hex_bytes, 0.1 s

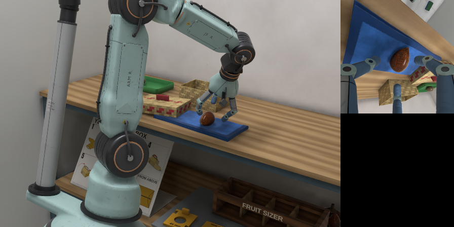R 157 469 1332, -21 89 40, -78 -40 48, 75, tips 0 -45 146, 40 23 147, -40 23 147. Base. Camera 536, 1 34 94, 100 -4 0

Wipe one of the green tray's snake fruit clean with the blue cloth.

80B80B8788048277D88908008008007ED7FD800800800800800800800
